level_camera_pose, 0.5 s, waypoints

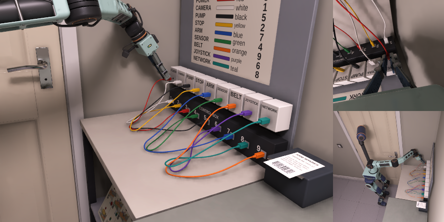R -4 246 1160, 52 82 25, -45 1 89, 11. Base. Camera 405, 0 33 94, 100 -1 0
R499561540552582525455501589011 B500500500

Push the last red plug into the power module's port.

R503561542551582526455500589000
